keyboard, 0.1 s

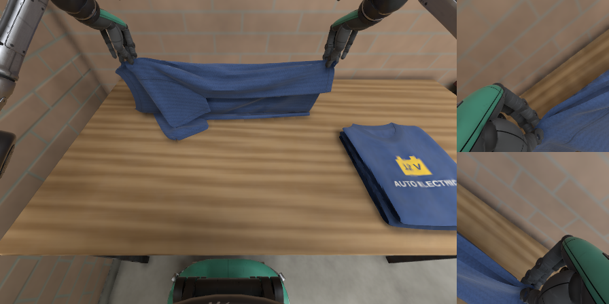R 303 234 524, -1 100 -1, 0 1 100, 0, tips 16 36 125, 22 49 125, 6 48 125, -12 47 122, -27 49 110. L -297 231 521, 0 100 -1, -1 -1 -100, 0, tips 18 -45 121, 21 -60 126, 5 -57 126, -13 -50 122, -28 -51 109. Base. Head 0 42. Camera 448, 0 80 60, 100 0 0

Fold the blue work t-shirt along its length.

R> r5 w6 L> r5 w6
